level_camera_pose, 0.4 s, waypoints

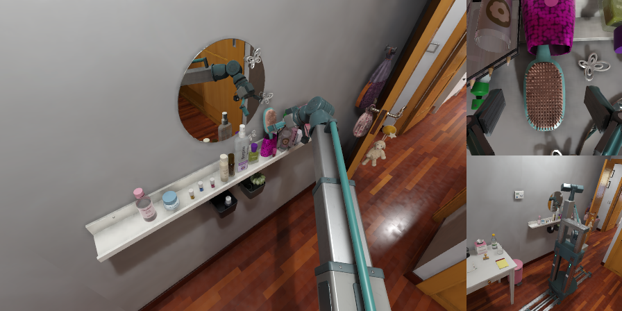R 197 500 753, -43 67 61, -81 1 -59, 96. Base. Head 52 42. Camera 1593, 0 67 74, 100 0 0
R549625438457567561419501441096 B500500500 E500500

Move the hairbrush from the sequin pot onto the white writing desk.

R542627448457567561419501441096
